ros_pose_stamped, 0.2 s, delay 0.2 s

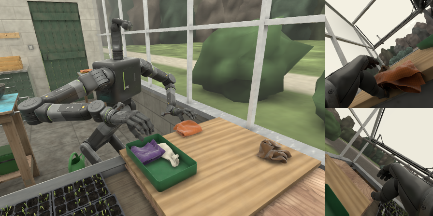R 441 -447 1030, 70 -3 -71, 71 -4 70, 50, tips 15 15 125, 21 79 125, 4 79 126, -12 80 122, -28 81 110. L 425 142 815, 72 -45 -53, -45 27 -85, 89, tips 14 5 124, 21 -99 126, 4 -98 125, -13 -98 122, -28 -99 105. Base. Camera 782 -996 1379, -41 84 -36, 91 42 -4
right_pose: {position: {x: 0.4410, y: -0.4473, z: 1.0301}, orientation: {x: 0.672, y: 0.636, z: 0.264, w: 0.273}}
right_gripper: {position: 0.0496}
right_thumb: {thumb_x: 0.0152, thumb_y: 0.0146, thumb_z: 0.1247}
right_index: {index_x: 0.0209, index_y: 0.0792, index_z: 0.1254}
right_middle: {middle_x: 0.0038, middle_y: 0.0791, middle_z: 0.1255}
right_ring: {ring_x: -0.0124, ring_y: 0.0797, ring_z: 0.1216}
right_little: {little_x: -0.0276, little_y: 0.0814, little_z: 0.1096}
left_pose: {position: {x: 0.4248, y: 0.1420, z: 0.8148}, orientation: {x: -0.429, y: 0.762, z: -0.426, w: 0.234}}
left_gripper: {position: 0.0886}
left_thumb: {thumb_x: 0.0145, thumb_y: 0.0052, thumb_z: 0.1243}
left_index: {index_x: 0.0212, index_y: -0.0987, index_z: 0.1256}
left_middle: {middle_x: 0.0038, middle_y: -0.0981, middle_z: 0.1255}
left_ring: {ring_x: -0.0125, ring_y: -0.0982, ring_z: 0.1219}
left_little: {little_x: -0.0278, little_y: -0.0986, little_z: 0.1054}
base: {forward: 0.0000, left: 0.0000, turn_left: 0.000}

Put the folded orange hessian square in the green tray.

right_pose: {position: {x: 0.4411, y: -0.4474, z: 1.0301}, orientation: {x: 0.672, y: 0.636, z: 0.264, w: 0.272}}
right_gripper: {position: 0.0497}
right_thumb: {thumb_x: 0.0153, thumb_y: 0.0144, thumb_z: 0.1247}
right_index: {index_x: 0.0208, index_y: 0.0793, index_z: 0.1254}
right_middle: {middle_x: 0.0038, middle_y: 0.0792, middle_z: 0.1255}
right_ring: {ring_x: -0.0124, ring_y: 0.0799, ring_z: 0.1217}
right_little: {little_x: -0.0275, little_y: 0.0813, little_z: 0.1095}
left_pose: {position: {x: 0.4218, y: 0.1440, z: 0.8111}, orientation: {x: -0.429, y: 0.762, z: -0.426, w: 0.234}}
left_gripper: {position: 0.0749}
left_thumb: {thumb_x: 0.0151, thumb_y: -0.0028, thumb_z: 0.1243}
left_index: {index_x: 0.0212, index_y: -0.0922, index_z: 0.1257}
left_middle: {middle_x: 0.0038, middle_y: -0.0903, middle_z: 0.1255}
left_ring: {ring_x: -0.0125, ring_y: -0.0922, ring_z: 0.1219}
left_little: {little_x: -0.0279, little_y: -0.0946, little_z: 0.1071}
base: {forward: 0.0001, left: 0.0001, turn_left: 0.000}
